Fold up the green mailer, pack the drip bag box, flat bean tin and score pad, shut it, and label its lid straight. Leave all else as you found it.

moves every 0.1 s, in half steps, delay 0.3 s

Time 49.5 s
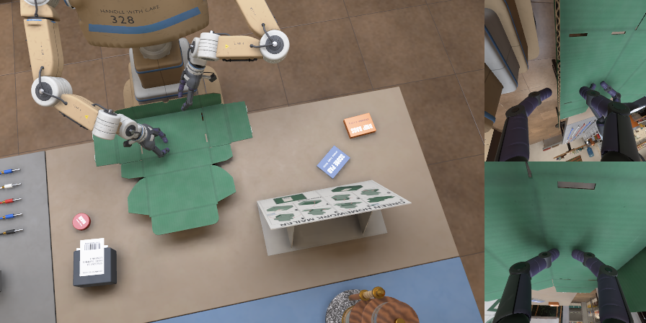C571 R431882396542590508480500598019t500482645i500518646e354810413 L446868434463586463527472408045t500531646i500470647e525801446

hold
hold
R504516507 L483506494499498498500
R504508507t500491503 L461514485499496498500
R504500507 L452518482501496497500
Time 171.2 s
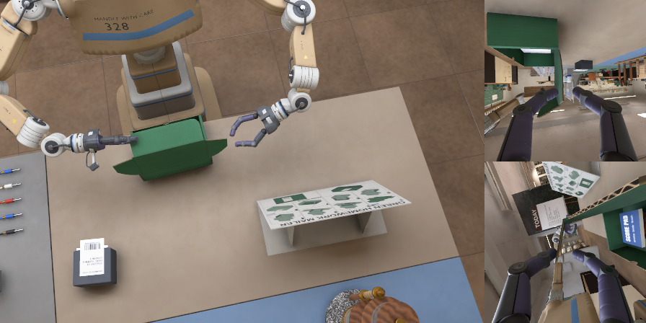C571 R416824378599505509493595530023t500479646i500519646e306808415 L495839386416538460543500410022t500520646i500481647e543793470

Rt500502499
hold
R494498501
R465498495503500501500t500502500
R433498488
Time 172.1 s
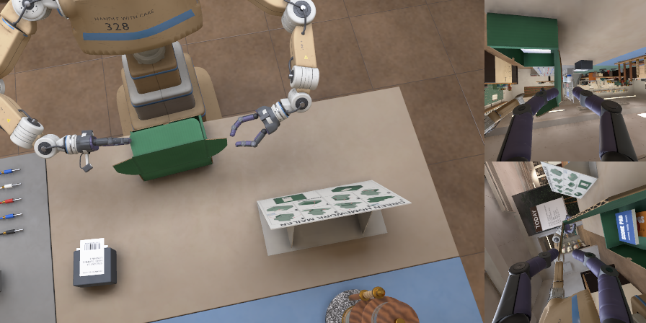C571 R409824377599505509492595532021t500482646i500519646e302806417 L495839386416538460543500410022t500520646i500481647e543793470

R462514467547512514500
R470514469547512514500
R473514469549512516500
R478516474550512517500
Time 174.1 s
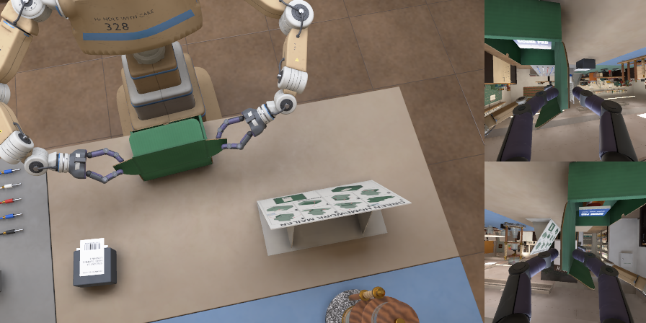C571 R402839362593537506494500600022t500481646i500519646e311801408 L484839383417538459544500410022t500520646i500481647e541796469

hold
R501498502
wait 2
R500496504
Rt500505500i500496500 Lt500495500i500505500
L499496505
Rt500505500i500496500 L499496505499500503500t500495500i500505500
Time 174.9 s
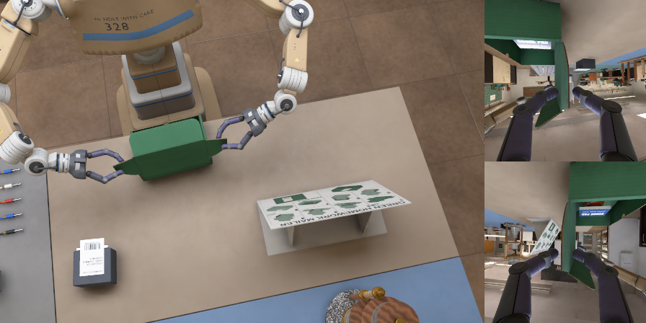C571 R402839362593537506494500600022t500481646i500519646e311801408 L484839383417538459544500410022t500520646i500481647e541796469

R498496504t500505500i500496500 Lt500495500i500505500
Rt500505500i500496500 L499498503500500500500t500495500i500505500
Rt500505500i500496500 Lt500495500i500505500
Rt500505500i500495500 Lt500495500i500505500
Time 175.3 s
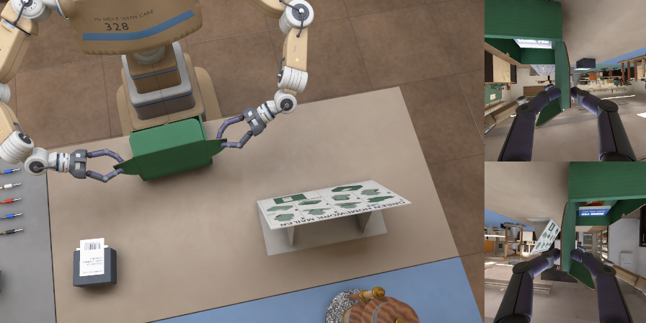C571 R402839362593537506494500600013t500486646i500516646e311801409 L484839384416537459544500410012t500515646i500486647e542796470

Rt500505500i500496500 Lt500495500i500505500
Rt500501500i500495500 Lt500497500i500505500
Rt500499500i500495500 Lt500493496i500512494
R500498504t500508496i500489495 L498496504500498500500t500485492i500523487
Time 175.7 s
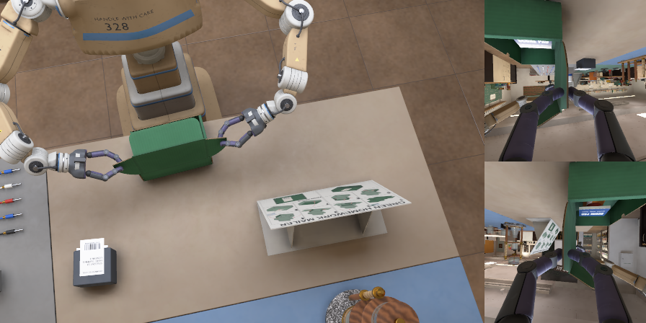C571 R402839362593537506494500600003t500491646i500511646e310801409 L484839384416537459544500410002t500509646i500491647e542796470

R498498513498508501500t500517492i500480489 L495498512500492500500t500479487i500530480
R497498523498518501500t500524487i500473482 L493498523500482500500i500528482
R497498530500526500500i500473483 L488498528500476500500t500479488i500529482e521510552
R499498531500528500500e457516541 L487498526500474500500
R503498529500528500500 L485498522498472501500
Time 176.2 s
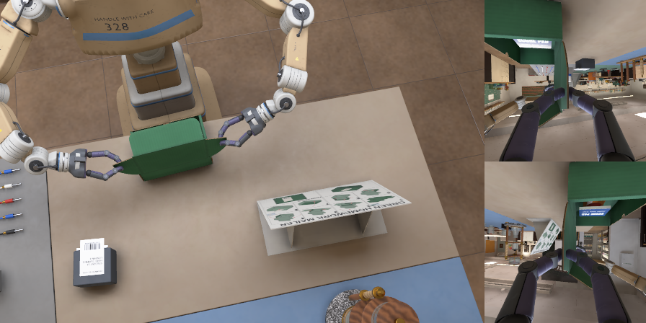C571 R402839363593537504496500600000t500493646i500507646e309802410 L484839384417537457546500411000t500508646i500494646e542797472

R506498526501528497500t500521488 L482498520498472501500
R512498528501526497500 L477498520500472500500
R514498529499526498500 L473498518501472502500
R517498529499528498500 L470498515499472503500
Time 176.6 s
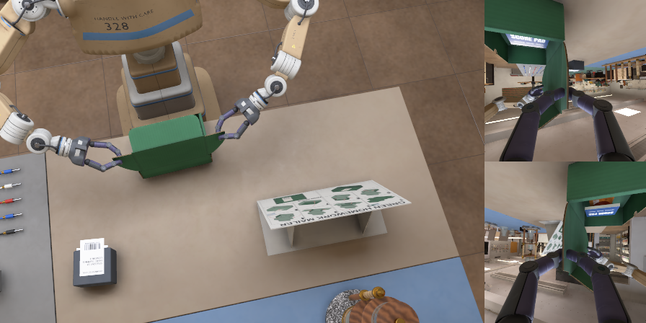C571 R401839368591538485516501599000t500494646i500507645e299806419 L482839389427538442562500422000t500507645i500494646e547798484

R520498526500528500500 L469498514498474501500
R521500525500528500500 L469498511498474501500
R523500524499526498500 L470498508500472500500
R524500521499526498500 L469500506500472500500
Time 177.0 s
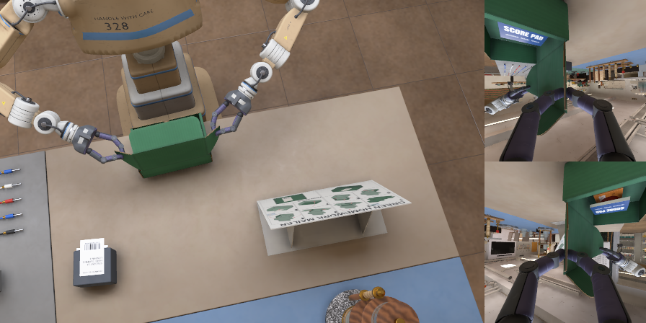C571 R403839373585538464538500592000t500494645i500507645e295810426 L478839393443537427579500439000t500507645i500494646e548801491

R525500520500528500500 L468498505498474501500
R527500519500528500500t500519490i500471483 L469498502500474500500
R528500516499526498500 L468498500499474498500t500481490i500530481
R529498513497526499500 L467498499497472499500
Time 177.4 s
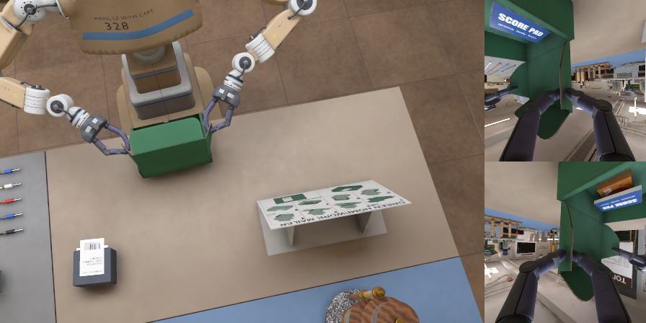C571 R406839376578537450554500584000t500495645i500508646e297815428 L474839394457537418589501454000t500506645i500493646e546806490

R529498511498526501500i500469481 L470496497497474499500
R530496508500522500500 L471496494499480498500
R525500506500516500500 L474498495500484500500
R515504510 L479502500e449542488
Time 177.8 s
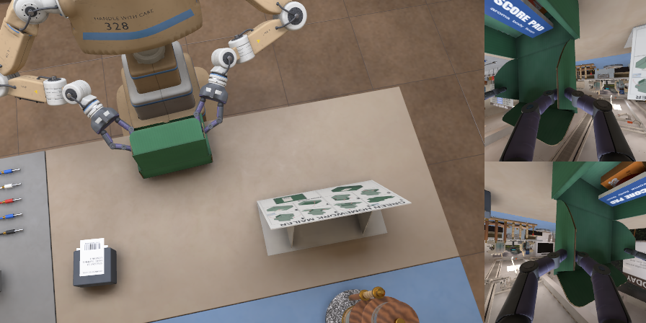C571 R411839379564537433572500569000t500496645i500509647e311833434 L468839394477537410597501476000t500506644i500492647e534823485

R509506516 L483504507t500482491i500532479
R504512523 L484510516
R501520530499496503500 L485518525
R497526534499494503500t500517491i500468479 L484524532501506497500
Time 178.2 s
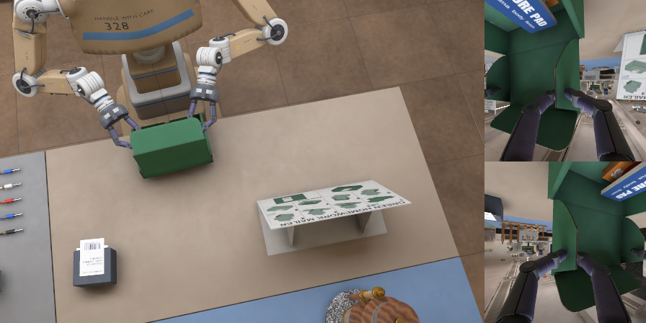C571 R414839380557537427579499561000t500495645i500510648e322842442 L465839393487538408599501486000t500506644i500491648e524832484

R495530535 L484528532
R494536534499494503500 L487534533502508499500i500533478
R493540532501492502500 L490536531500508500500
R492540526501492502500 L492538526499508498500
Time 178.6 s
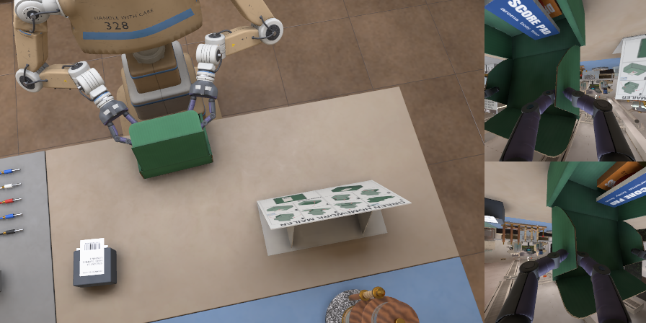C571 R412842384557537427579499562000t500496644i500510648e321843447 L464842398486537408599501486000t500506644i500491648e522835488

R493538523499492503500t500516492i500468479 L493538523501508497500
R496538521499492503500 L494538522502508499500t500484492i500533478
R497538518498490501500 L495536519500508500500
R499534514500492500500 L494532513499508498500
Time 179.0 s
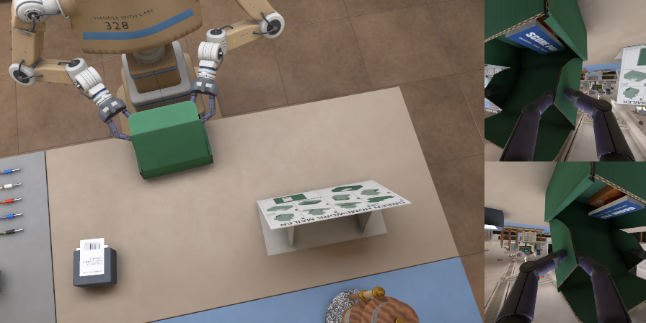C571 R410849390559537429577499564000t500496644i500509647e315842453 L464849404483537409598501483000t500505644i500492648e524836495

R499528510501494502500e485490490 L494526510
R501516506e494492490 L494514506502504499500
hold
hold
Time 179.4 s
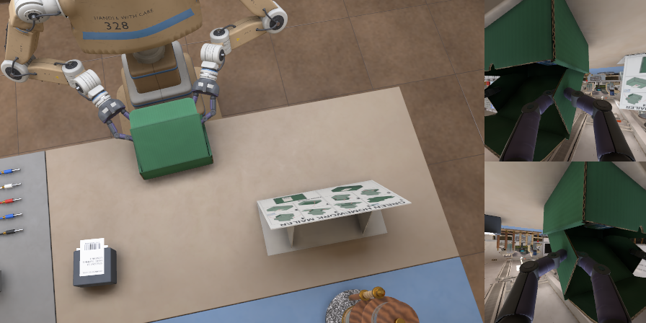C571 R408856393562537431574500567000t500496644i500508647e309840454 L464857408480537409598501479000t500505644i500492648e526834499

hold
Rt500512494i500475485 Lt500488495i500527484
Rt500504498i500491496 Lt500496499i500510496
Rt500499500i500501500 Lt500501500i500499500
